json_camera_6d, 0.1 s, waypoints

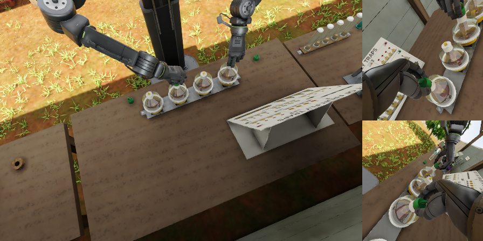R -21 -162 811, 6 39 92, 93 -36 9, 20, tips 12 23 104, 20 56 105, 5 56 105, -8 34 53, -17 33 48. L 211 -254 828, 10 36 93, 13 -93 34, 19, tips 13 -23 104, 20 -55 105, 5 -55 105, -8 -34 52, -17 -33 47. Base. Camera 841, -8 -38 -92
{"right": {"position": [-0.021, -0.162, 0.811], "rotation": [-0.362, -0.851, 0.380, 0.930, -0.356, 0.090], "gripper": 0.020, "thumb": [0.012, 0.023, 0.104], "index": [0.020, 0.056, 0.105], "middle": [0.005, 0.056, 0.105], "ring": [-0.008, 0.034, 0.053], "little": [-0.017, 0.033, 0.048]}, "left": {"position": [0.211, -0.254, 0.828], "rotation": [-0.987, -0.088, 0.136, 0.130, -0.930, 0.344], "gripper": 0.019, "thumb": [0.013, -0.023, 0.104], "index": [0.020, -0.055, 0.105], "middle": [0.005, -0.055, 0.105], "ring": [-0.008, -0.034, 0.052], "little": [-0.017, -0.033, 0.047]}, "base": [0.000, 0.000, 0.000]}

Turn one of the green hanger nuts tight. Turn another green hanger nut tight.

{"right": {"position": [-0.020, -0.164, 0.810], "rotation": [0.084, -0.925, 0.370, 0.993, 0.048, -0.103], "gripper": 0.004, "thumb": [0.015, 0.042, 0.098], "index": [0.019, 0.045, 0.102], "middle": [0.005, 0.048, 0.102], "ring": [-0.008, 0.034, 0.050], "little": [-0.017, 0.033, 0.046]}, "left": {"position": [0.213, -0.252, 0.826], "rotation": [-0.843, -0.468, 0.264, 0.531, -0.803, 0.271], "gripper": 0.005, "thumb": [0.014, -0.044, 0.097], "index": [0.019, -0.046, 0.102], "middle": [0.004, -0.045, 0.101], "ring": [-0.008, -0.034, 0.051], "little": [-0.017, -0.033, 0.045]}, "base": [-0.001, 0.000, -0.001]}
